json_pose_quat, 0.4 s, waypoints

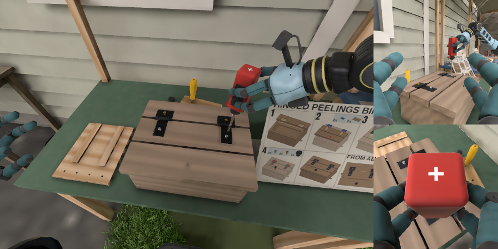R 461 -77 333, 40 67 -62, 87 -50 2, 35, tips 19 -26 130, 19 26 131, -19 26 131, -19 -26 131. L 276 375 314, 54 -78 30, -82 -57 0, 80, tips 19 48 131, 19 -48 131, -19 -48 131, -19 48 131. Base. Head 8 49. Camera 128 11 582, 65 9 -76, 14 -99 0
{"right": {"position": [0.461, -0.077, 0.333], "rotation": [0.210, -0.777, -0.454, -0.382], "gripper": 0.035, "thumb": [0.019, -0.026, 0.130], "index": [0.019, 0.026, 0.131], "middle": [-0.019, 0.026, 0.131], "ring": [-0.019, -0.026, 0.131]}, "left": {"position": [0.276, 0.375, 0.314], "rotation": [0.373, 0.523, -0.276, 0.715], "gripper": 0.080, "thumb": [0.019, 0.048, 0.131], "index": [0.019, -0.048, 0.131], "middle": [-0.019, -0.048, 0.131], "ring": [-0.019, 0.048, 0.131]}, "base": [0.000, 0.000, 0.000], "head": [0.138, 0.856]}

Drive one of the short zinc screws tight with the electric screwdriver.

{"right": {"position": [0.455, -0.076, 0.328], "rotation": [0.212, -0.777, -0.455, -0.380], "gripper": 0.021, "thumb": [0.019, -0.003, 0.122], "index": [0.019, -0.009, 0.115], "middle": [-0.019, -0.009, 0.115], "ring": [-0.019, 0.009, 0.116]}, "left": {"position": [0.277, 0.375, 0.313], "rotation": [0.373, 0.524, -0.275, 0.715], "index": [0.019, -0.047, 0.131], "ring": [-0.019, 0.048, 0.132]}}
